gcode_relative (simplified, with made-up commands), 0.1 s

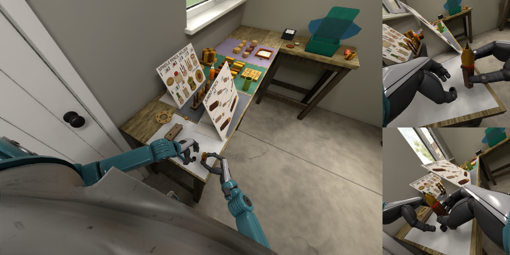R 369 86 76, 10 98 -20, 99 -9 5, 18, tips 16 28 124, 24 61 125, 6 61 125. L 376 146 52, 3 -37 -93, -100 -7 0, 40, tips 15 -19 124, 24 -74 125, 7 -75 125. Base. Head 25 53. Camera 102 32 668, 54 25 -80, 42 -91 0

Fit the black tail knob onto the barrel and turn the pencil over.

T1 G91 G1 X1.1 Y3.1 Z7.8 A0.0 B0.0 C2.0 S2.7
T2 G91 G1 X0.0 Y4.5 Z15.5 A1.0 B-0.4 C-2.7 S40.4
